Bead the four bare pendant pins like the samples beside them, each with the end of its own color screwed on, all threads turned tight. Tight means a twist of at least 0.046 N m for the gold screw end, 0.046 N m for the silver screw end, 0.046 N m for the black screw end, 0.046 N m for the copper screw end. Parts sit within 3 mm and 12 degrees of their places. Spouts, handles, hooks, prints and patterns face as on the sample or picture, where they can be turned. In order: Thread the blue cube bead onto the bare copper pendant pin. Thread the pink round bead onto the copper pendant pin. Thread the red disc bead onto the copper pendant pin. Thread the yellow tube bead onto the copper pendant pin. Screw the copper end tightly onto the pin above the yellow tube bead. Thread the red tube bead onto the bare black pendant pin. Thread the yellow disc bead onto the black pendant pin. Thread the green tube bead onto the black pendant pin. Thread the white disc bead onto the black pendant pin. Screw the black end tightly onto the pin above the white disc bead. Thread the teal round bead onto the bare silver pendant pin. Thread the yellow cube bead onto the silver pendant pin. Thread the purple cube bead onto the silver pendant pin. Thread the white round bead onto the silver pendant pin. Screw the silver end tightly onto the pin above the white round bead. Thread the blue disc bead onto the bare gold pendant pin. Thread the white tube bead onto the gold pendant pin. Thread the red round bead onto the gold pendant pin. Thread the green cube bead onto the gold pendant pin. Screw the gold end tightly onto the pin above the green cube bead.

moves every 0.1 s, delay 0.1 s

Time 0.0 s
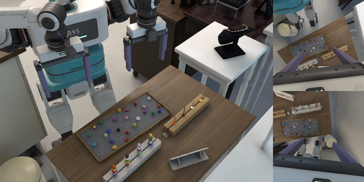C546 R444667421500600500411500455128e371612435 L508675461500600500589500545128e540620528

hold
R500499500
R500496500e500496500 L500501500e501498500
R500492500e500492500 Le502495500
R500489500e500489500 Le503492500
R500487500e500486500 Le504491500
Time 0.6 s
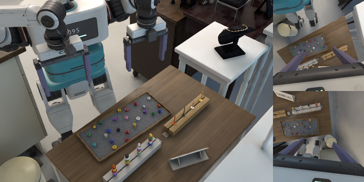C546 R444665421500600500411500455128e371609435 L508675461500600500589500546128e540618528

R500484500e500483500 Le504489500
R500482500e500482500 Le504488500
R500481500e500481500 Le504487499
R500481500e500481500 Le504487499
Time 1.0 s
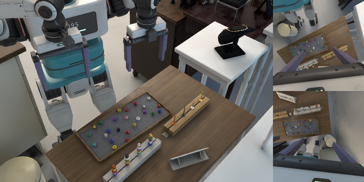C546 R444657421500600500411500455128e371601435 L508675461500600500589500545128e542613528

R500481500e500481500 Le504487499
R500482500e500481499 Le504487499
R500484500e500483499 Le504488499
R500487500e500486500 L500500500e503490499
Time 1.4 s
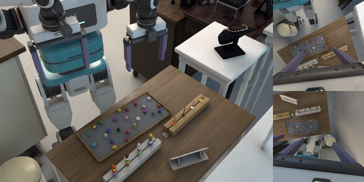C546 R444649421500600500411500455128e371593435 L508675461500600500589500545128e544607527

R500489500e500489500 L500499500e502493499
R500492500e500492500 Le501495499
R500496500
hold
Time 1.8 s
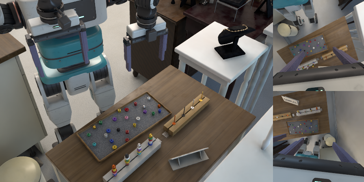C546 R444644421500600500411500455128e371589435 L508675462500600500589500545128e544605527

hold
R500499500
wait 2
B500500495
B500500481
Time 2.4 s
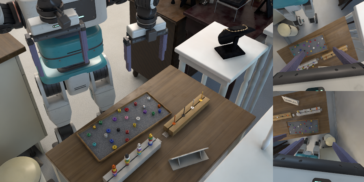C546 R444644421500600500411500455128e371589435 L508675461500600500589500545128e544605526

B500500464
R498500499 L499500499 B500500453
B500500454
B500500466
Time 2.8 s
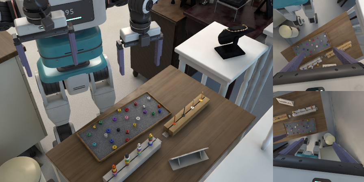C546 R431644419500600500406500465128e359589442 L499675452500600500594500535128e543605511

B500500484
R502500501
hold
hold
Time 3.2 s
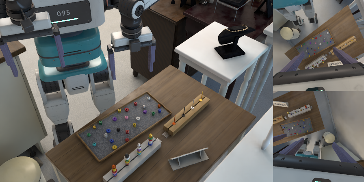C546 R426644419500600500405500470128e357589444 L496675448500600500595500531128e542605507

hold
R494500498 L498504497500498500460
R488500496 L496510494500496500460
R482500494 L492520488500494500460
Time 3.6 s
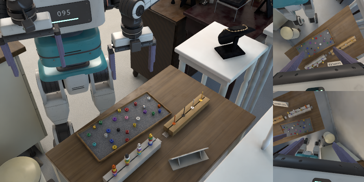C546 R425644418500600500405500470128e355590444 L495677447500600500594500533128e542605506

R478500493 L489528482500493500500
R477500493 L486534478500493500460
R477500493 L485538476500493500460e485507471
R476500493 L485539476499492500460
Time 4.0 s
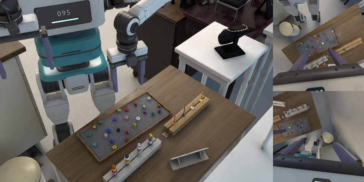C546 R415644415500600500405500470128e346592444 L490690439500600501591500543076e536608493

R477500493e484503504 L485539475499492500460
R482500494e487502504 L484539475499493500475
R487500496e491502502 L485539476499493500500
R492500498 L485539476499492500500
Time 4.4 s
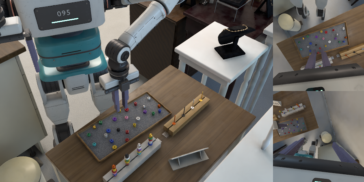C546 R406644412500600500405500470128e340594445 L483708428500600501585499553022e528615480

L485539476499492500500
L487536478499492500500
L489531481499493501500
L492522487499494501500
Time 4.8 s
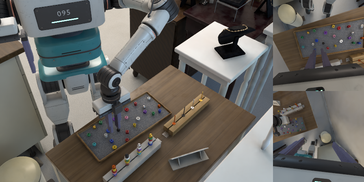C546 R405644412500600500405500470128e340594445 L477725418500600501578499563022e519626469

L495513493499495500500
L498506497
hold
hold
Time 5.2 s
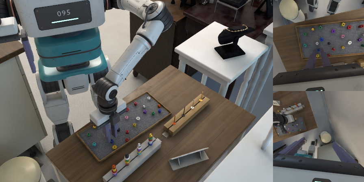C546 R405644412500600500405500470128e340594445 L475730415500600500574500567022e517629468

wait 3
L500501500500501500500
L500501500500502500500
L500503500
L500504500
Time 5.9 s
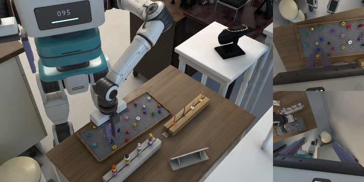C546 R405644412500600500405500470128e340594445 L475730415500600500575500566022e517629468

L500505500
L500505500
L500506500
L500506500
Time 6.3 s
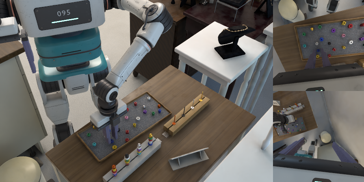C546 R405644412500600500405500470128e340594445 L475732415500600500575500566022e517631467

L500505500
L500505500
L500506500
L500505500
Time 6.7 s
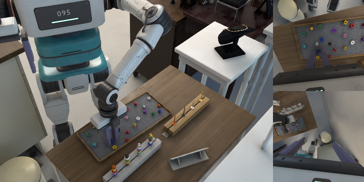C546 R405644412500600500405500470128e340594445 L475735415500600500575500566022e517632467

L500504500
L500503500
L500504500
L500505500
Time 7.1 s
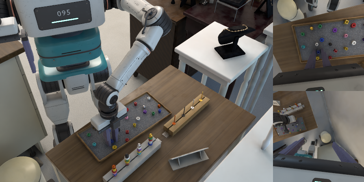C546 R405644412500600500405500470128e340594445 L475736415500600500575500566022e517633467

L500500500
hold
hold
hold
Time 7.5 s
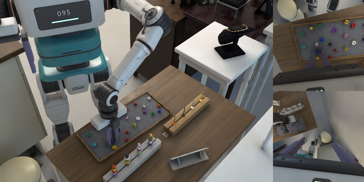C546 R405644412500600500405500470128e340594445 L475736415500600500575500566022e517633467

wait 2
L500499500
L500499500500500500487
L500499500
hold
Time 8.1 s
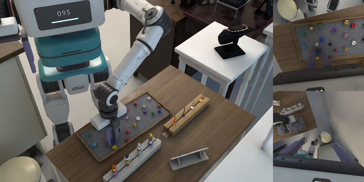C546 R405644412500600500405500470128e340594445 L475736415500600500575500566018e517633467

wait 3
L500500500500500500496
hold
hold
L500498500
L500496500
L500492500
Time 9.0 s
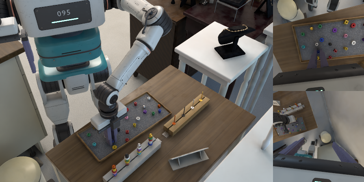C546 R405644412500600500405500470128e340594445 L475735415500600500575500566012e517632467

L501489501
L506487502501496500500
L511485503501491500500
L516485504500487500500
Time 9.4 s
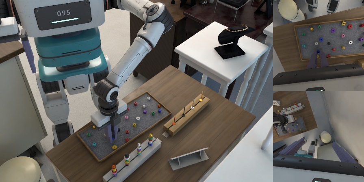C546 R405644412500600500405500470128e340594445 L477730416500600500572500569012e519629469

L521486506500484500500
L524488507500483500500
L525490507500483500500
L525491507501483500500
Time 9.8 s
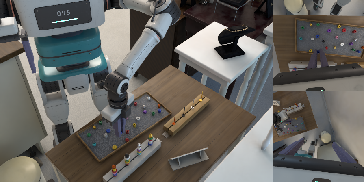C546 R405644412500600500405500470128e340594445 L487724419500600500553500585012e527624475

L525491507501483500500
L525493507500483500500
L526493507500483500500e517499516
L526493507500483500500e517501516
